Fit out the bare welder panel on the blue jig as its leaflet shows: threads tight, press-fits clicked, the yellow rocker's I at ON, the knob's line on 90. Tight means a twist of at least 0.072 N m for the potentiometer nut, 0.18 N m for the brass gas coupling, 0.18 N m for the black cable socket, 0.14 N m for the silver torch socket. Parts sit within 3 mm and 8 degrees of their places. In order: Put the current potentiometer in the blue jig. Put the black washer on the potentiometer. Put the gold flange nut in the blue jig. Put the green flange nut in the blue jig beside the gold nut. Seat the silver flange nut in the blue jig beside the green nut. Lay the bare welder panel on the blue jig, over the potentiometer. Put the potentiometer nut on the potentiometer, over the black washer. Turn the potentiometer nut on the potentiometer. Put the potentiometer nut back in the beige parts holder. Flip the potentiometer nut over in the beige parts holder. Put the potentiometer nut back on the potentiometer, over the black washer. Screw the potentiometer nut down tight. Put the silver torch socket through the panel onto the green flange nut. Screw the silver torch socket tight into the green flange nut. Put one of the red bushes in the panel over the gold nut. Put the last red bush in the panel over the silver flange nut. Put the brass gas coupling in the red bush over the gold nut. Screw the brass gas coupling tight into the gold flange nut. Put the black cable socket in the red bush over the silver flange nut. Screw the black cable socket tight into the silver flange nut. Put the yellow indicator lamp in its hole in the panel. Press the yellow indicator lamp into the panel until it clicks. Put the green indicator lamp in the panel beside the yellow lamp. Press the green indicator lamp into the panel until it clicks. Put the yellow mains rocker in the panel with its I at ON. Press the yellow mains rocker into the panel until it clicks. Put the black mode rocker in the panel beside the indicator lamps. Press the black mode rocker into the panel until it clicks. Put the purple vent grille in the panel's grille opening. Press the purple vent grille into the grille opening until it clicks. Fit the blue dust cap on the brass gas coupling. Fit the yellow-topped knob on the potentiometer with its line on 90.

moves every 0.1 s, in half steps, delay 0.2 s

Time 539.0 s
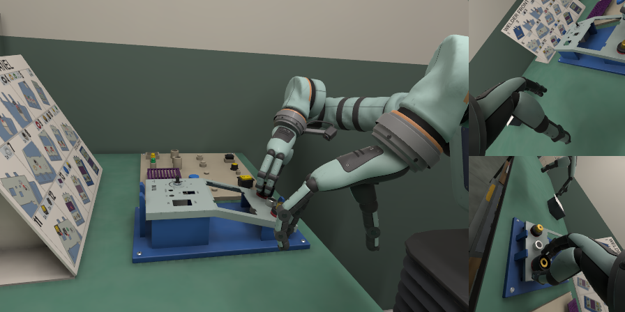C517 R521563403476597495469488406035t514516605i521563605m506564605e562540494 L529549333500600500600500498081t513510603i517412605m503412605e582498263

R502496498524400505500i499500500
R504496497524400505500
R504496497524400505500
R502494500526400507500
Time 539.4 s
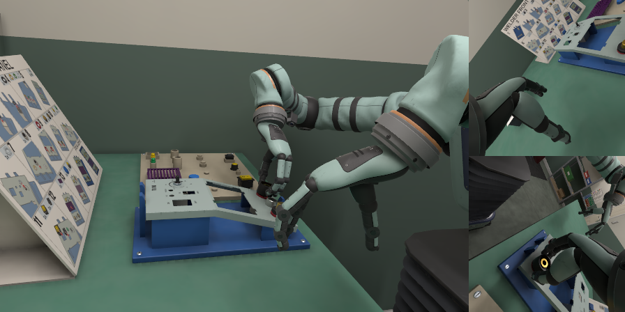C517 R521562403476597494543505410034t513516605i520563605m506563605e555540487 L529549333500600500600500498081t513510603i517412605m503412605e582498263

R502494500526400507500
R502496498524408505500
R502496498515442503500
R502496500
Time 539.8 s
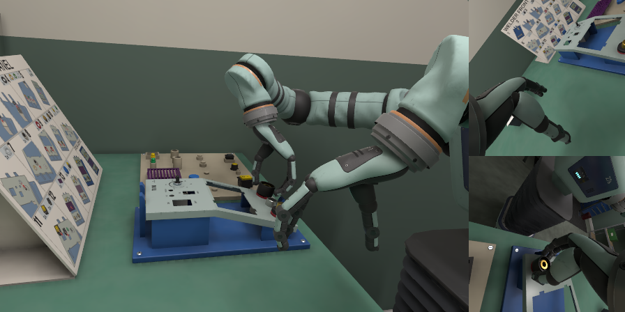C517 R521562403476597493591520465034t513516605i520563605m506563605e544534473 L529549333500600500600500498081t513510603i517412605m503412605e582498263

R502496502502496502500
hold
Rt499503500i500498500m500497500
Rt499505500i500492500m500495500
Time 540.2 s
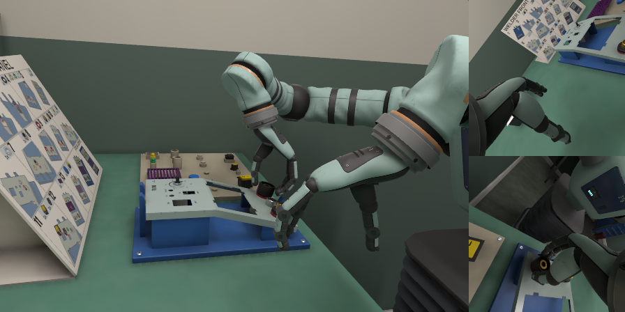C517 R521562403476597494596522482034t513516605i520563605m506563605e541531468 L529549333500600500600500498081t513510603i517412605m503412605e582498263

Rt499505500i500490500m500495500
Rt500502500i500495500m500494500
Rt500504499i500500499m500498499
Rt501511497i499498499m500496498
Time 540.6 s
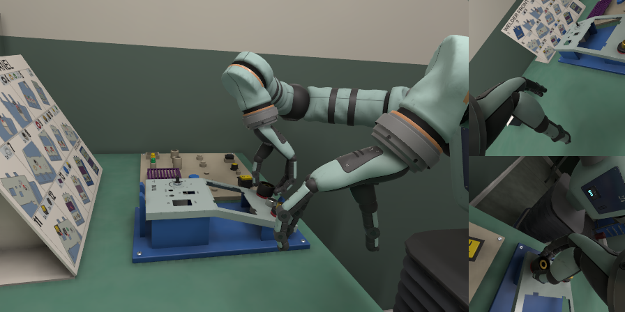C517 R521562403476597494596522482027t513518605i520557606m506559606e541530468 L529549333500600500600500498081t513510603i517412605m503412605e582498263

Rt502517495i499495498m500494497
Rt501517495i499493498m499492497
R502498502498508500500t501516496i499492498
R504498501487546498500e515530523
